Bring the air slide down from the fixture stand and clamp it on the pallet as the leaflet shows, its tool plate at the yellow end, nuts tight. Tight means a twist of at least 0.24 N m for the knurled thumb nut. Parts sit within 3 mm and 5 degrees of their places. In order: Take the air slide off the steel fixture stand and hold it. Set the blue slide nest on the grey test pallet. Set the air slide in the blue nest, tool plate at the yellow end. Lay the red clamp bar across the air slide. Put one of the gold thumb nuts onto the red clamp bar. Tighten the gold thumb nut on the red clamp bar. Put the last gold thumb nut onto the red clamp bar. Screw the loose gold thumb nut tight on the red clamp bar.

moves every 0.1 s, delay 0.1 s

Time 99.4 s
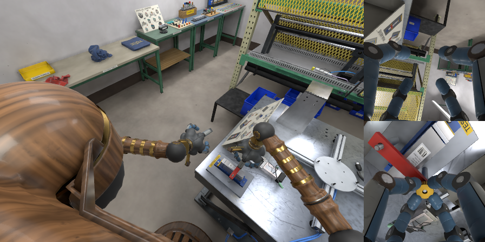C550 R585699339500600500572500570024t500479677i522497677m502522677r479502677e622645242 L527674365547558567429570490072t500546679i546500679m500455678r455500679e390631330

R500499499500524500500e491507500
R500499499500524500500i471506482m494470481r528495482
R501499499500523500500i472509482m492470481r529493481
R501498499500516500500i473512483m491470481r529491481
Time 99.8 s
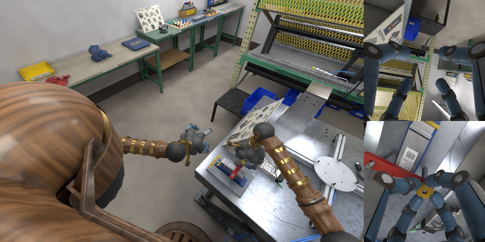C550 R585699339499600500591501541023t500479676i521493676m505522677r479505677e618648241 L527674365547558567429570490072t500546679i546500679m500455678r455500679e391631330

Ri473514483m490470481r529490481
hold
Ri473516483m489470481r529489481
Rt500516491i476514486m492473484r526491484
Rt500507497i490504495m496488495r511496495
